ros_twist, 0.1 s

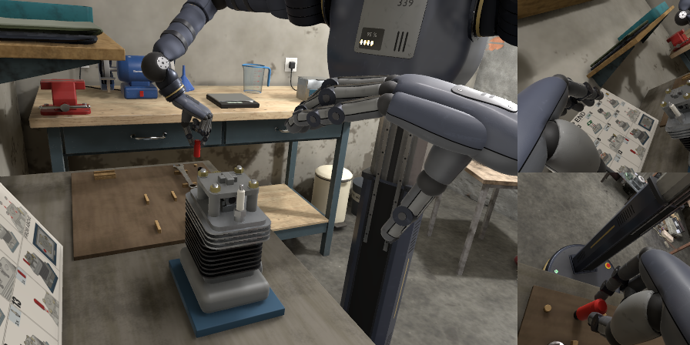R 199 -453 958, 0 0 -100, -74 67 0, 4, tips 15 34 124, 18 61 126, 7 45 62, -10 43 56, -22 42 51. L 593 196 1166, 3 -65 -76, -4 76 -65, 96, tips 15 12 123, 21 -106 124, 4 -107 125, -13 -107 121, -28 -103 103. Base. Camera 895 335 1286, -72 -58 -36, -65 76 7

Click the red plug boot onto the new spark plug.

right_twist: {linear: {x: 0.113, y: 0.165, z: 0.103}, angular: {x: 0.00, y: -0.01, z: 0.04}}
right_gripper: {position: 0.000}
right_thumb: {thumb_x: 0.016, thumb_y: 0.000, thumb_z: 0.001}
right_index: {index_x: 0.000, index_y: 0.000, index_z: 0.000}
right_middle: {middle_x: 0.000, middle_y: 0.000, middle_z: 0.000}
right_ring: {ring_x: 0.000, ring_y: 0.000, ring_z: 0.000}
right_little: {little_x: 0.000, little_y: 0.000, little_z: 0.000}
left_twist: {linear: {x: 0.000, y: 0.000, z: 0.000}, angular: {x: 0.00, y: 0.00, z: 0.00}}
left_gripper: {position: 0.096}
left_thumb: {thumb_x: 0.000, thumb_y: 0.000, thumb_z: 0.000}
left_index: {index_x: 0.000, index_y: 0.000, index_z: 0.000}
left_middle: {middle_x: 0.000, middle_y: 0.000, middle_z: 0.000}
left_ring: {ring_x: 0.000, ring_y: 0.000, ring_z: 0.000}
left_little: {little_x: 0.000, little_y: 0.000, little_z: 0.000}
cmd_vel: {linear: {x: 0.000, y: 0.000}, angular: {z: 0.00}}
